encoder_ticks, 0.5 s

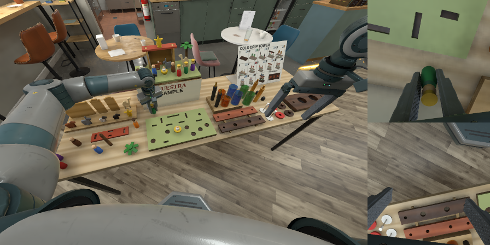R joints 91 65 -74 123 100 -104 59, 479 -352 280, 0 0 -100, 0 100 0, 128. L joints 76 42 -89 97 -110 84 -81, 649 264 50, 12 9 -99, -67 74 -1, 27. Torso joints 662. Base. Camera 129 8 639, 60 7 -80, 11 -99 0
3089,2785,1209,3442,3187,860,2720,128,2914,2520,1033,3151,795,2999,1130,27,662,0,0,2048

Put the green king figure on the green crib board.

3089,2786,1210,3442,3187,860,2720,128,2931,2389,1027,3218,799,3070,1315,17,661,0,0,2048
